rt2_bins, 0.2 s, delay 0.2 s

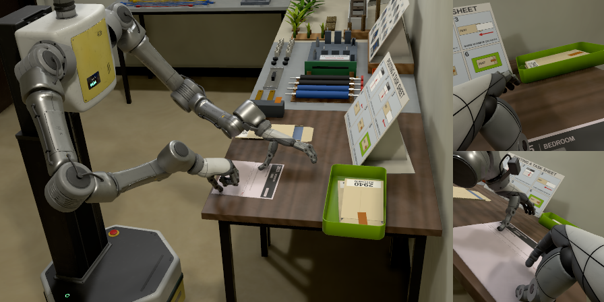R 571 -88 25, 13 30 -94, 89 38 25, 20, tips 14 25 135, 16 76 136, 6 47 80, -11 43 71. L 734 56 14, 21 -40 -89, -98 -13 -17, 104, tips 6 40 114, 25 -142 112, 7 -142 113, -11 -143 108. Base. Camera 1071 -1498 1000, -29 82 -49, 95 29 -7

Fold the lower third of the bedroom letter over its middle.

0 128 128 128 128 128 128 203 128 128 128 128 128 128 128 128 128 128 128 128 117 122 143 128 123 133 0 128 128 128 128 128 128 128 128 128 128 128 128 128 128 128
